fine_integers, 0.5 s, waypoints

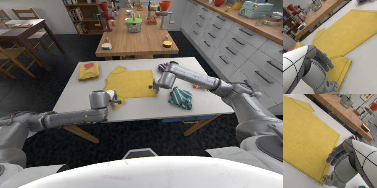R 580 -156 847, 0 0 -100, 100 0 0, 35, tips 14 25 134, 25 76 135, 6 77 135, -11 77 131. L 493 148 847, 0 0 -100, -100 1 0, 36, tips 14 -24 134, 25 -77 136, 6 -77 135, -11 -78 131. Base. Camera 129 -6 1411, 60 -5 -80, -9 -100 0
57985,-15595,84667,-22188,-22214,25,3550,1435,2484,13401,2451,7645,13513,641,7664,13515,-1124,7739,13137,49262,14835,84697,22118,-22299,-54,3628,1429,-2439,13382,2475,-7673,13552,638,-7701,13514,-1118,-7763,13132,0,0,0

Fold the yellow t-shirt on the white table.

58511,-15704,81751,-22326,-22153,-40,3589,1414,2458,13403,2460,7659,13489,638,7717,13527,-1126,7678,13139,50137,15065,81953,22111,-22288,109,3596,1461,-2432,13381,2473,-7642,13562,636,-7724,13513,-1121,-7758,13136,-13,-16,3
